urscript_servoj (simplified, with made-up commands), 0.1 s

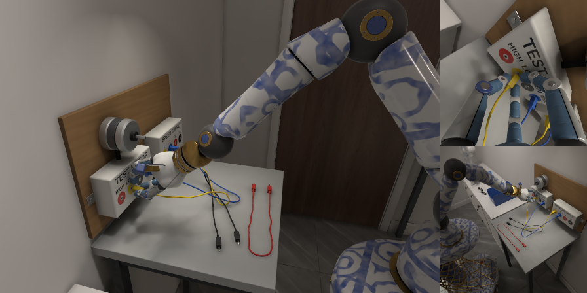R joints 0 34 19 106 26 -11 26, 684 175 123, 75 24 -62, 56 -73 39, 18, tips 0 -14 151, 18 11 147, -11 10 150. Torso joints 523. Camera 205 516 505, 52 -74 -43, -81 -58 2
servoj([-0.0015, 0.5884, 0.3258, 1.8553, 0.4466, -0.1982, 0.4493])
rq_move(223)
set_thumb([0.000, -0.014, 0.151])
set_index([0.018, 0.011, 0.147])
set_middle([-0.011, 0.010, 0.150])
set_torso([0.523])

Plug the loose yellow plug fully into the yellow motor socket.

servoj([0.1904, 0.6497, 0.5421, 1.9648, 0.2384, -0.4554, 0.5214])
rq_move(216)
set_thumb([0.000, -0.016, 0.150])
set_index([0.021, 0.013, 0.147])
set_middle([-0.013, 0.011, 0.149])
